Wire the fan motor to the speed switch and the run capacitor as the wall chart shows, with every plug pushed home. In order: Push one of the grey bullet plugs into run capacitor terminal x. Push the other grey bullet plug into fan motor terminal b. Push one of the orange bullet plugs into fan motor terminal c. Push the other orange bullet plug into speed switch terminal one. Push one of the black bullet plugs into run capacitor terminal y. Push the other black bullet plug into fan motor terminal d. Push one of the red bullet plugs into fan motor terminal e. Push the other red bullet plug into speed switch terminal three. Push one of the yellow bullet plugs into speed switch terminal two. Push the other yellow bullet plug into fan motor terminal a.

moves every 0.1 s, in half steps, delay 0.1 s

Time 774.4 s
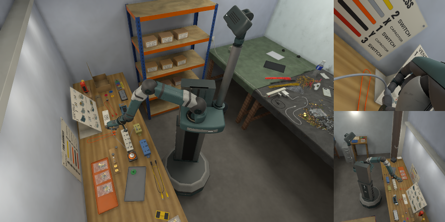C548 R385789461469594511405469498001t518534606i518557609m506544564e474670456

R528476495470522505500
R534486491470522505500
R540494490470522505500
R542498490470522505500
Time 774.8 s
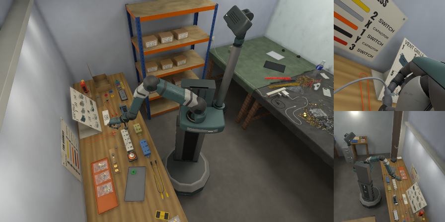C548 R392784459466594494407468521001t518534606i518557609m506544564e477665456

R542502490470522505500
R544502490468522505500
R544504490468520503500
R542506492470520503500
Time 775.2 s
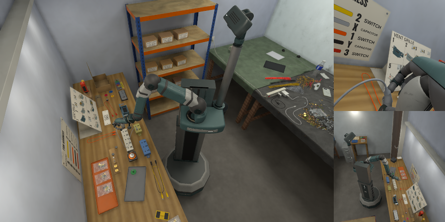C548 R402784456460589476414473544001t518534606i518557609m506544564e478663456

R540514492470520505500i502492495m500501499
R538520491468520505500
R538526491468520505500
R538530493468520505500
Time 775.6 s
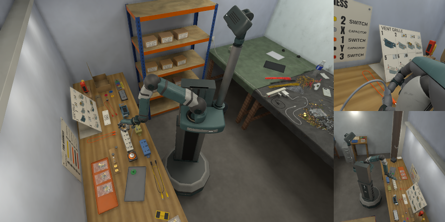C548 R409787454454581465422482560002t518534606i519557608m506545563e476666456

R536530493468520505500
R534532493470518505500
R532536493474516503500
R528542495478514503500
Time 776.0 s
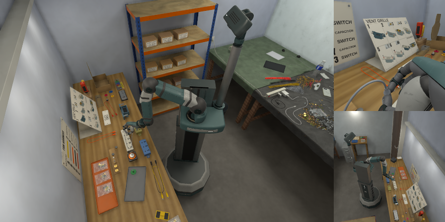C548 R417793452445570455432494573002t518534606i519557608m506545563e472674456

R518550497484510503500
R508554498492506502500
R504550498496502500500
R502542500
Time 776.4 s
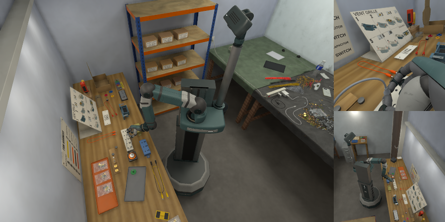C548 R420804451441565451437501577002t518534606i519557608m506545563e468685456

R500524500
R500508502
hold
hold
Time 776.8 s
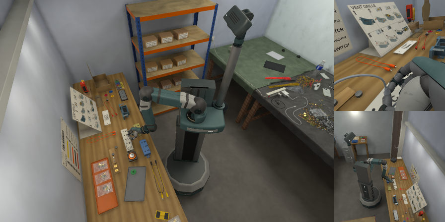C548 R420808451441565451437501577002t518534606i519557608m506545563e467688456

R492502492500498500500
R485506483498496500500
R479508477
R477508475498496500500
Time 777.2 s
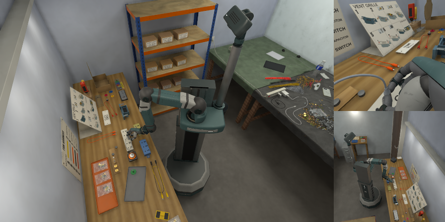C548 R417809448442564449435502576002t518534606i519557608m506545563e467689454

R479510477498496498500
R483512479498496498500
R490514488
R496514494
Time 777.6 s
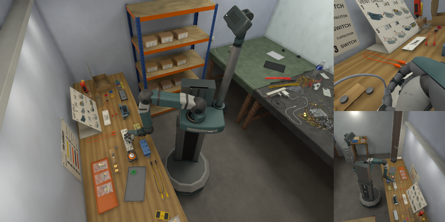C548 R414812444444564447433504575002t518534606i519557608m506545563e466692451

R498514498
R500512500
R500510500
R500508500
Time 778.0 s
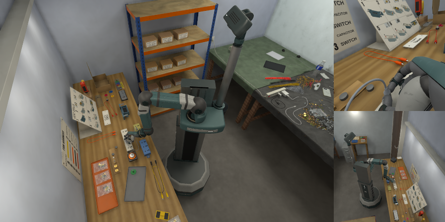C548 R413814444444564447433504574002t518534606i519557608m506545563e466694451

R500508500
R502508500
Rt501508496i501491495
Rt501510495i501490494
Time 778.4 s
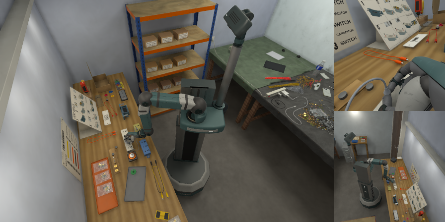C548 R413815444444564447433503574002t518534606i519557608m506545563e465695451

Rt501512494i502489493
Rt501513493i503487492
Rt501515492i503486491
R500502500t501516491i502484490
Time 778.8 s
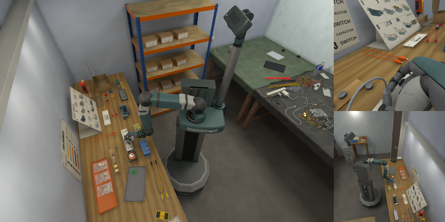C548 R413816444444564447433503574002t518535606i518557608m506545563e465695451

hold
Rt502519489i504481488
Rt502522486i504478485
Rt502523485i504478484
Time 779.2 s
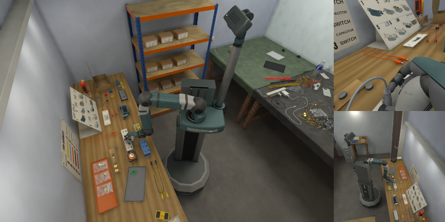C548 R413816444444564447433503575002t518535606i519557609m506545563e466695451

R500502500506496496500i505478483
R498500500508494494500
R500506500506496496500
R500510498
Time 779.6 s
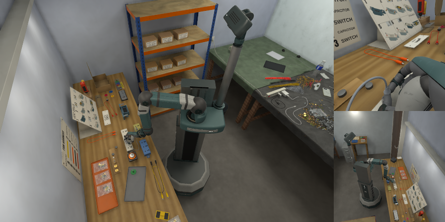C548 R413816444447567448431502573002t518535607i518557609m506545563e466694451

R502514498
R502518498
R502520498
R504522498
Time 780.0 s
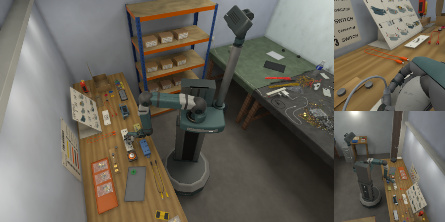C548 R413817444447567448431501573002t519534607i518557608m506545563e465696451

hold
hold
R504506498t501518490i504484490
R504498498t500505498i501495498
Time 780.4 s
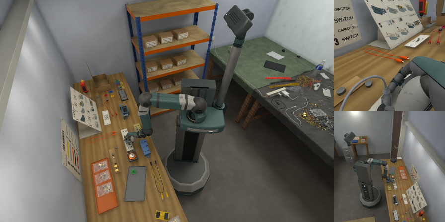C548 R413817444447567448431502573002t519535607i518557608m506545563e465696451

Rt500499500i500501500
R502498498t500496500i500503500
Rt500494500i499506499m500500501
Rt499494501i499507499m500499505
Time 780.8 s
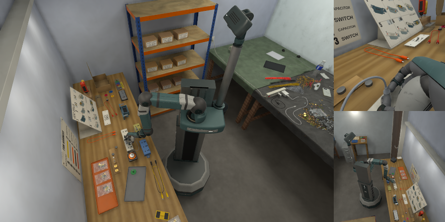C548 R414817443447568448431502573007t519531607i518560608m506545563e466695451

R500500500t499498500m500499506
Ri500502500m500500506
R500498500t498495499i499506500m500500506
R500486500m500499505
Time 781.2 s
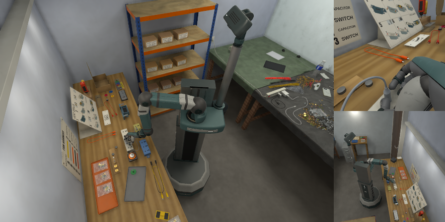C548 R414817443447567448431502573013t518528607i517567608m506544570e466695451

R502472502
R506460506i500501500
R512454510500502500500m500500501
R517452515500504500500
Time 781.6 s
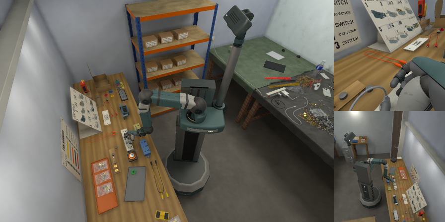C548 R415809445447568449432502573018t517524606i517571608m506543574e467688452

R519452519500504500500
R511450516504502498500
R500450512506498496500
R482454503512492492500
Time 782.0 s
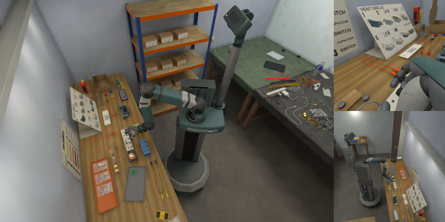C548 R417799448447569451433501574018t517524606i517571608m506544574e471676454

R466460499520484489500
R454468494525480487500
R448478494525478485500
R444490492527476485500
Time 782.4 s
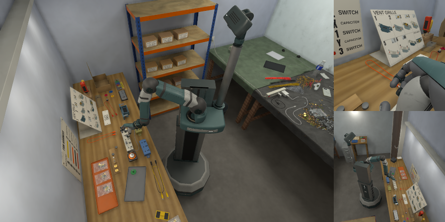C548 R409793448460581457423496564018t517524606i517571608m506544574e475668453

R444500492527474485500
R452514494525474485500
R460526496525474485500
R466538495525474487500
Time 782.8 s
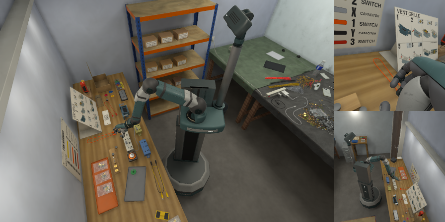C548 R399796447477592468412495547018t517524606i517571608m506544574e474670452

R470546495523474487500
R474550495523474487500
R476550495520474489500
R480552497516478491500
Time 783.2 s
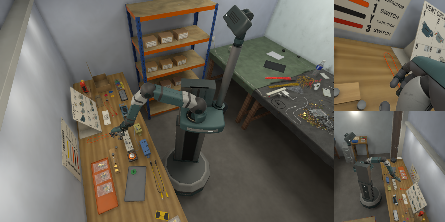C548 R394806446492598480404498529018t517524606i517571608m506544574e470679451

R486552497512484492500
R492548498508490496500
R496540500
R498524500
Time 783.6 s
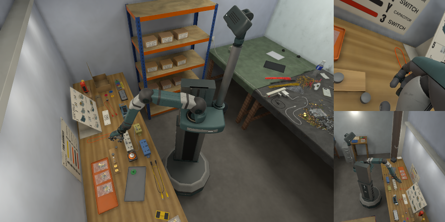C548 R392817446497599486402500520018t517524606i517571608m506544574e467689450

R500508500500500500500
hold
hold
R498508488500498500500
R495520476500496500500
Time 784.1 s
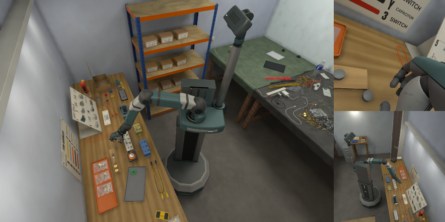C548 R392818446497599486402500520018t517524606i517571608m506544574e466691450

R495528472500494500500
R495530474
R499530484
R500528494500498500500
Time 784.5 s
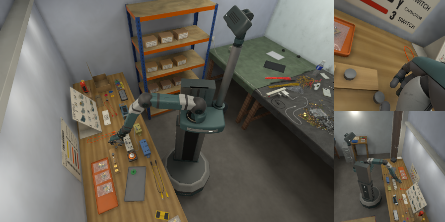C548 R391824440498599486401500517018t517524606i517571608m506544574e465697447

R500524498
R500520500
R500510500
hold
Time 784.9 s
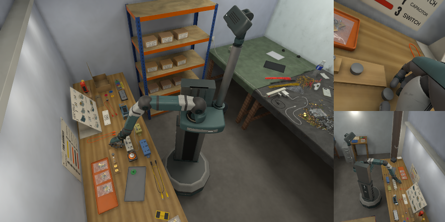C548 R391828440498599486401500516018t517524606i517571608m506544574e465701447

hold
hold
Rt501505500i501495500
hold
Ri500495500
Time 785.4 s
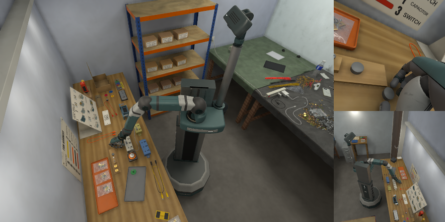C548 R391829440498599486401500516015t517526606i517568608m506544574e465701447

Ri500495500
Rt500501500i500495500
Rt500502500i501495500
Rt500501500i500499500
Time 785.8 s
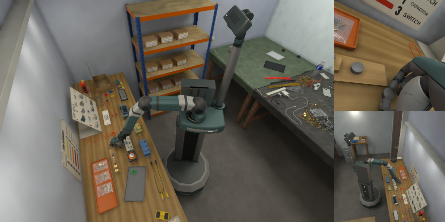C548 R391829440498599486401500516009t518529606i518562608m506543574e465701447

R500502500t500501499i500499499m500500499
Rt500502498i500497498m500500497
Rt500502499
Rt500503499i500496499m500500497
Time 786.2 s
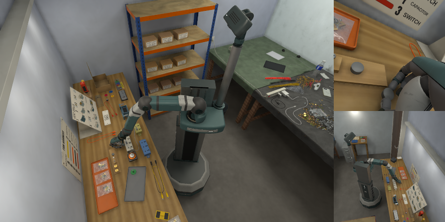C548 R391829440498599486401500516008t518530606i518562607m506544572e465701447

Rm500500497
Ri501496499m500500497
R500500500m500500497
R500492500
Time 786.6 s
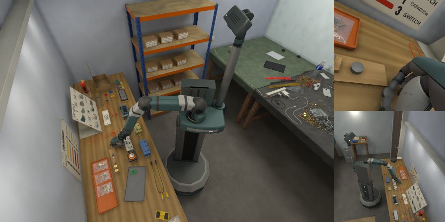C548 R391829440498599486401500516007t518531606i518562608m506544569e465701447

R500486500m500500497
R500482500t500500499i500497499m500501498
R500480500m500501500
R500482500m500500501
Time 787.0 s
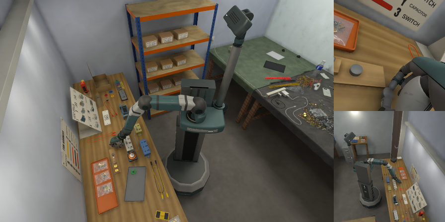C548 R391826440498599486401500516008t518530606i518562608m506544565e465697447

R500488500m500500502
R498492500
hold
hold
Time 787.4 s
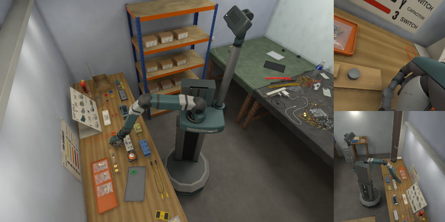C548 R391823440498599486401500516008t518530606i518562608m506544567e465696447

hold
R490500488500498500500
R479502473500496500500
R471502465500494500500
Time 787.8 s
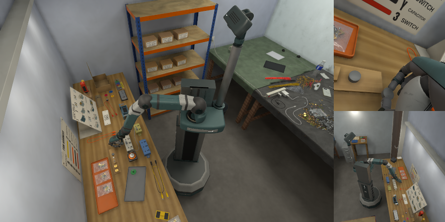C548 R389824437498599486401500515008t518530606i518562608m506544568e465697446

R471504465500494502500
R481508475
R491512486500498500500
R496514494
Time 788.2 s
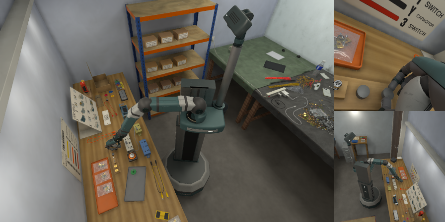C548 R384825432498599486401500512008t518530606i518562608m506544568e465702443

R498514498
hold
hold
hold
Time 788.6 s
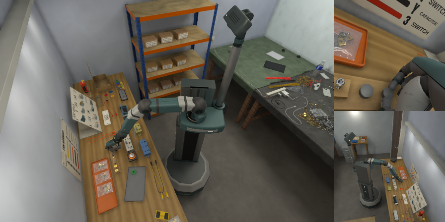C548 R384827432498599486401500511008t518530606i518562608m506544568e465704443

Rt500500501i500498499
Rt500501500i500499500
Rt500498500i500502500
Rt499495500i499504500
Rt499495501i499504500
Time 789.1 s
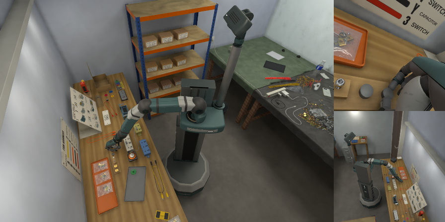C548 R384827432498599486401500511010t518529606i518564608m506544568e465704443

Rt500498500i500504500m500500501
Rm500499504
Ri500501499m500499505
Rm500500504
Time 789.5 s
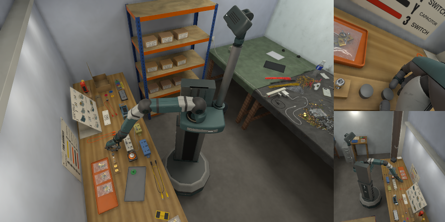C548 R384827432498599486401500511015t517526606i517568608m506544570e465704443

Rm500500503
hold
hold
R500486500
R500470500
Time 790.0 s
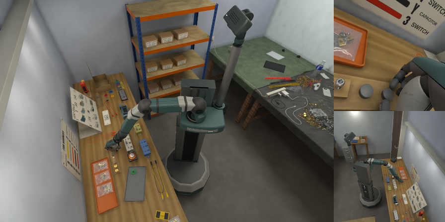C548 R384827432498599486401500511015t518526606i517568607m506543574e465703443

R500454502
R500444504498502500500
R500438512496508500500
R497440522494512500500
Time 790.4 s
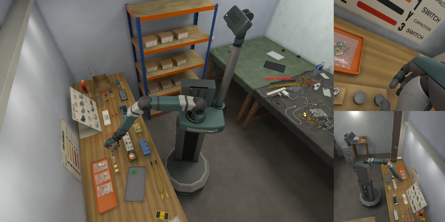C548 R384817432498599485401500513015t518526606i517568607m506543574e466693444

R497448536490520500500
R496456548486526497500
R496464556484530497500
R496470560484532499500
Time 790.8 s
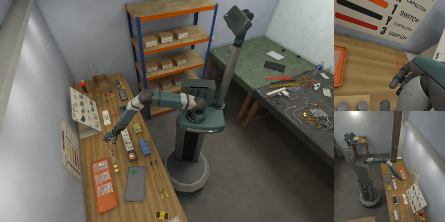C548 R383806440496597478404502528015t518526606i517568607m506543574e468684449

R500480562484532501500
R500486564484532501500
R499494566484532499500
R501500568484532499500
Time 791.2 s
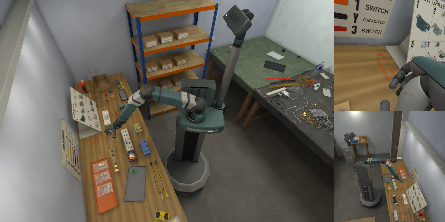C548 R382802453489594468414507550015t518526606i517568607m506543574e469682455

R503504568484534501500
R505508568484532503500
R507516566484532503500
R507524564484532501500
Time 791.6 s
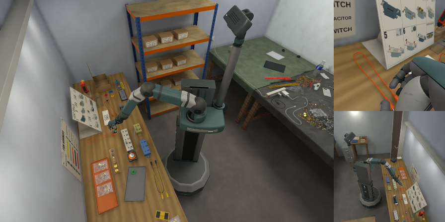C548 R383803467479589461428513568015t518526606i517568607m506543574e469684462

R508530560484532501500
R510536556486530503500
R508542546490524504500
R507546534492516502500
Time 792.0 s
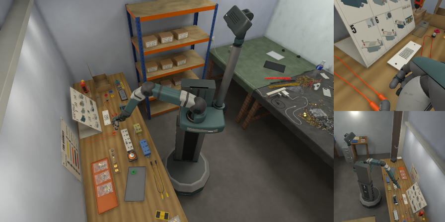C548 R384810478468584457444520581015t518526606i517568607m506543574e469690468

R505542522496510502500
R504534510
R502520504500502500500
hold
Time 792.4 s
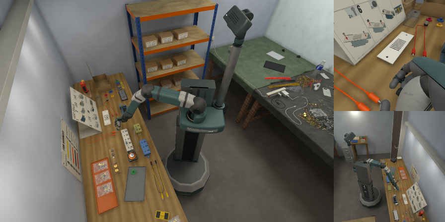C548 R385818482465583456449522583015t518526606i517568607m506543574e468697470

hold
hold
hold
R486506491500498500500
R471512485500496500500
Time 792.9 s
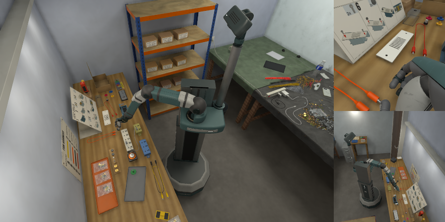C548 R384818482465583456450523583015t518526606i517568607m506543574e468698470

R463518479500496500500
R461520478500496500500
R473524485500496500500
R486526493
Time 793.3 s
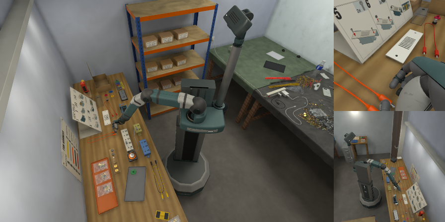C548 R377822478466583455447523582015t518526606i517568607m506543574e466706467

R494522500
R496516504
R498510508500502502500
R498508510
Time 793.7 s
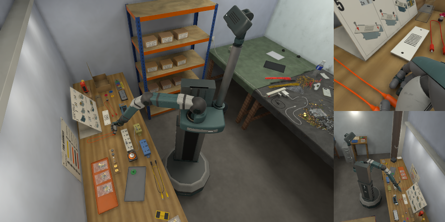C548 R375827478466583455447523581015t518526606i517568607m506543574e466711467

R498508508
R500508504
R500508502
Ri499502502
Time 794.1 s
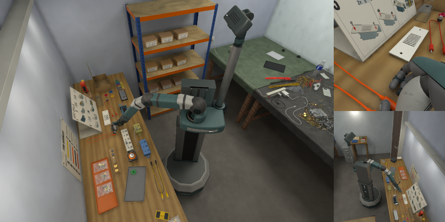C548 R375827479465582455447522582014t518526606i518565606m506543574e467713468

Ri499503502
Ri499504502
Ri499505502
Rt500505500i500497501
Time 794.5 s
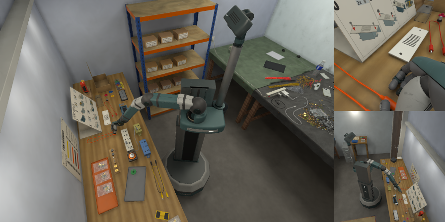C548 R375827480465583456447521582013t518526606i518564607m506543574e467713468

hold
Ri500496501
Rt500503500i500496500
Rt500503500i500495500
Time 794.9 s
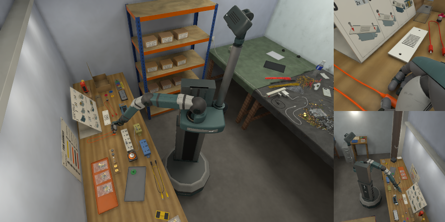C548 R374827480465582456447521582007t518530606i518562608m506543574e467713468

Rt500503500i500495500
Rt500503500i500496500
Rt500498500i501495500
Rt500499500i500499500
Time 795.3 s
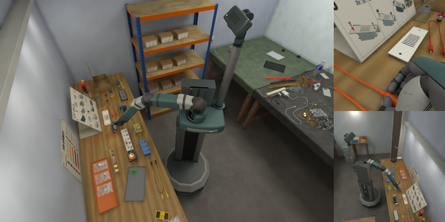C548 R375827480465582456447522582002t518533607i518557608m506543574e467713468

Rt500502499i500498499m500500499
Rt500504498m500500497
Rt500505498i500498499
R502506496i501497499m500500497
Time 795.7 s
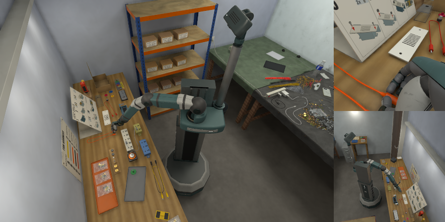C548 R375827480465582455447522582001t518533606i519556608m506543572e467713468

Rm500500497
Rm500500497
R500506496500498496500
R496506496506490492500t500503498m500500497
